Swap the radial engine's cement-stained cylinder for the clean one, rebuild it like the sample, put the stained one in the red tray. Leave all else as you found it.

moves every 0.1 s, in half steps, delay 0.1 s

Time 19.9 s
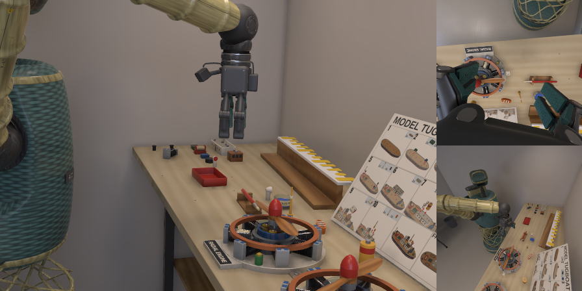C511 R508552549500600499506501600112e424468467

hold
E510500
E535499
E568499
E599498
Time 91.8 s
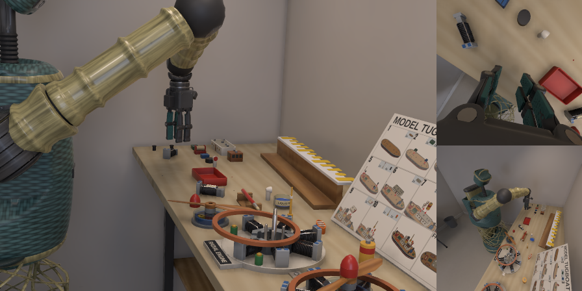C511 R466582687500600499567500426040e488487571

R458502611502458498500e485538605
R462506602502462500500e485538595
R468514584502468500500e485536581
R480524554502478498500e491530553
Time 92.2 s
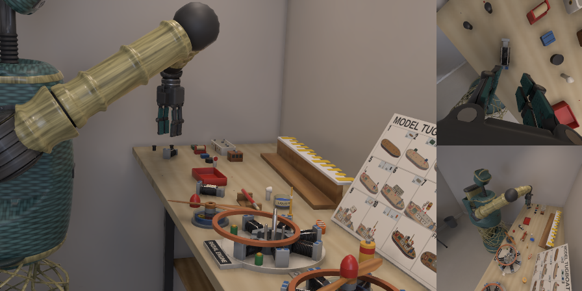C511 R457583711500600499586500450040e485496595

R492530527502488498500
R499518510
R500506502
R500500500500500500500
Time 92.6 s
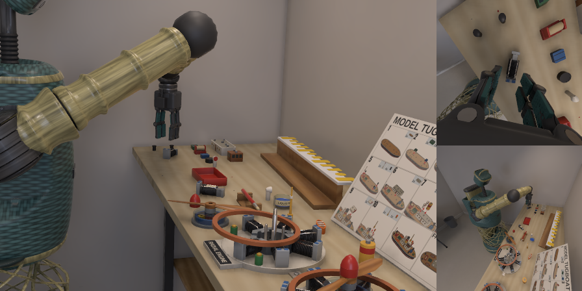C511 R455588717500600500590500457041e483501603

hold
hold
hold
R500500498
hold
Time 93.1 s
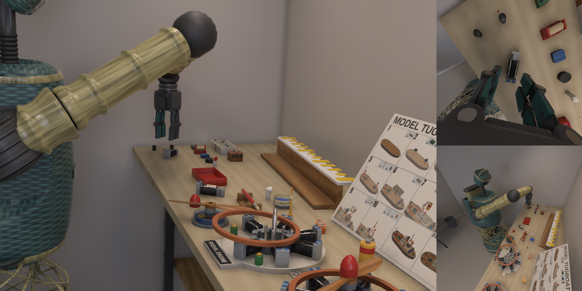C511 R455588717500600500590500457040e483501603

R500502498
R500502498
R500500498
hold
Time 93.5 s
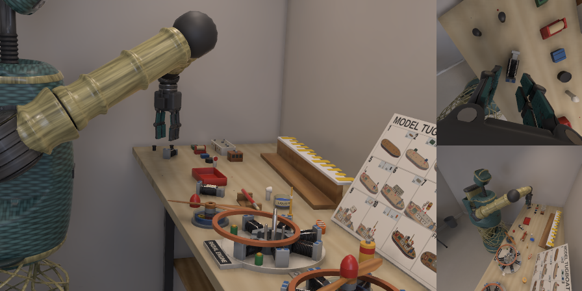C511 R455588716500600500590500457040e483501603

hold
hold
R507512505500490500500
R513526510500480500500
R511546508500484500500
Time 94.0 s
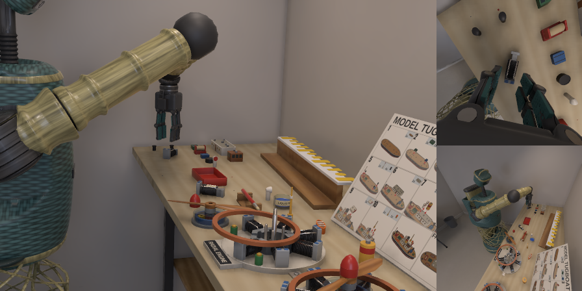C511 R456590717500600500592500462040e484502603

R504558503500492500500
R500552500e511528510
R500540500
R500522500
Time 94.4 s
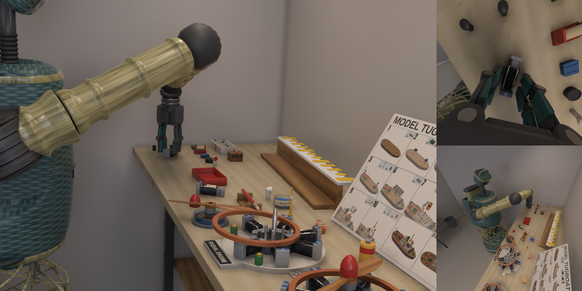C511 R457601718500600500594500467041e486508605

hold
R500500500
R500500500500500500480
hold
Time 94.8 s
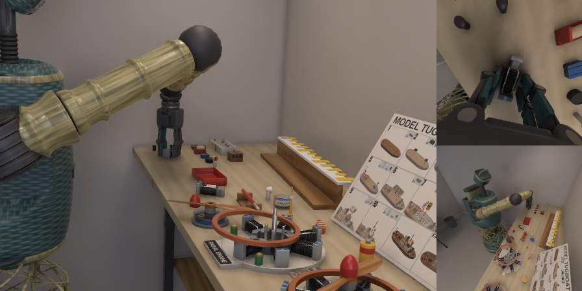C511 R457603718500600500594500467040e487509606

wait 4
R500498500500500500504
hold
R500498502
hold
hold
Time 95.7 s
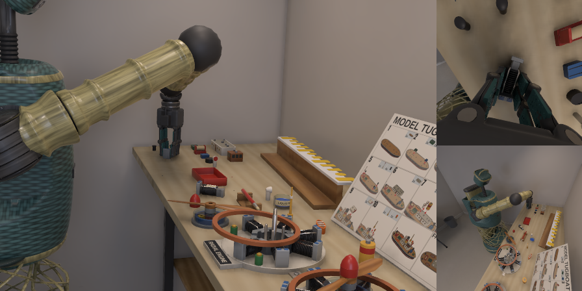C511 R457603718500600500594500467027e486509606

hold
R500482500
R500458500
R498428498
R501408496e491464481
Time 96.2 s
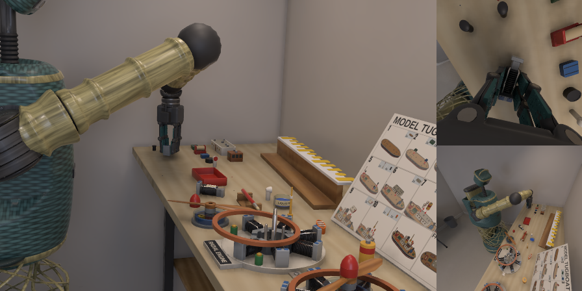C511 R457598718500600500594500467027e486507605

R504416488500504500500e496468473
R508440473500506500500
R517468440500512500500
R525488409500518502500e526472413
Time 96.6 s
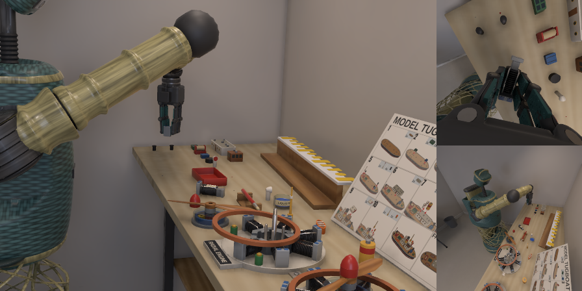C511 R458581715500600500594500465027e484499599

R532498389500522502500e531476395
R535502382498524502500e526476388
R533502377498526500500e518476383
R534500375498526500500e513478381
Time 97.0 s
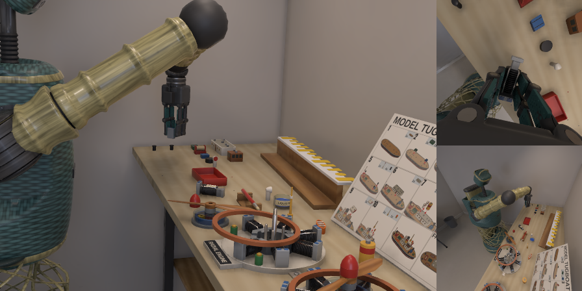C511 R464580692500600501587501450027e490493577

R535498378498524502500e509482380
R535500378498524502500e505486381
R533500377498526500500e499488379
R533502377498526500500e493492378
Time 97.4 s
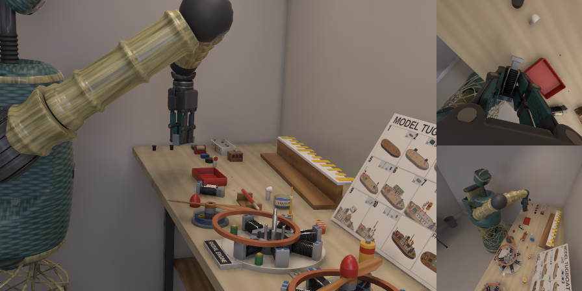C511 R472580665500600501576501435027e492489550

R535500380498524500500e487496377
R537500378498524500500e481500376
R535500378498526502500e477504376
R533500377498526502500e471510375
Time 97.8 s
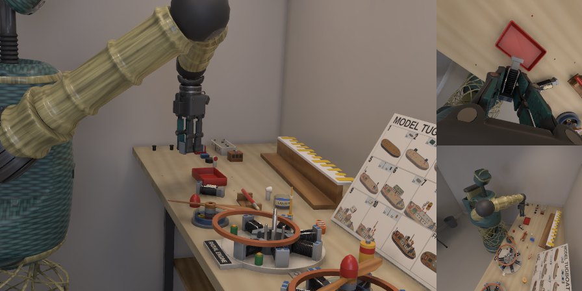C511 R480580638500600501562500422027e489488522

R535500378498526500500e467516376
R535500378498526500500e461520377
R535500378498524500500e454526378
R535502378498524500500e450532382
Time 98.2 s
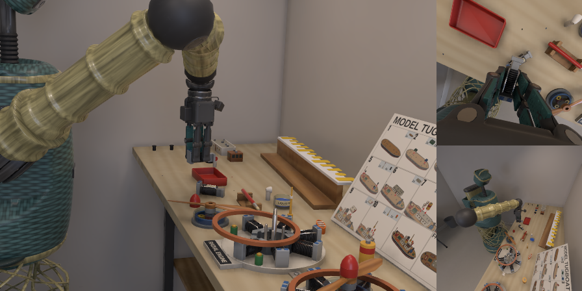C511 R488580611500600501545501411027e482492494

R536500376498526500500e445536387
R533500377498526500500e443542391
R535500378496524499500e442548397
R535500378496524499500e439552403
